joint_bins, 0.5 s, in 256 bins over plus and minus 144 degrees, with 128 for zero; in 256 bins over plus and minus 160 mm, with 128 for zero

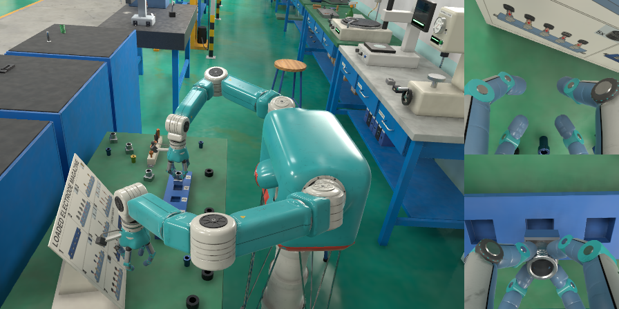R joints 83 65 -87 113 -88 74 25, 420 -248 85, -1 0 -100, -77 -63 0, 18, tips 0 -15 121, 16 0 121, 0 17 122, -16 0 121. L joints 87 51 -85 87 -83 78 34, 519 213 105, 1 -1 -100, 95 -31 1, 42, tips 0 28 123, 28 0 123, 0 -28 123, -27 0 123. Torso joints 459. Base. Camera 368 1025 936, -10 -85 -51, -99 8 7

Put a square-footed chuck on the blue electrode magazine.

127 128 128 128 128 127 128 7 128 128 128 128 128 128 128 128 128 128 128 128 128 128 128 128 128 128 128 86 128 128 128 128 128 128 128 128 128 128 128 128 128 128 128 128
